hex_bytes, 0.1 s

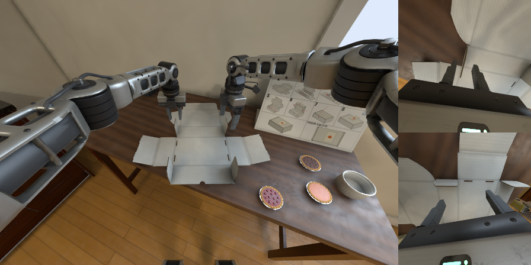R 120 365 433, -4 99 -10, 29 -8 -95, 95. L -113 398 490, 0 100 -1, 100 0 1, 36. Base. Head 0 46. Camera 494, 0 72 70, 100 0 0

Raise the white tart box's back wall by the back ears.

82D8CF8237A381E91C237800800800800800800AD0800800800800800
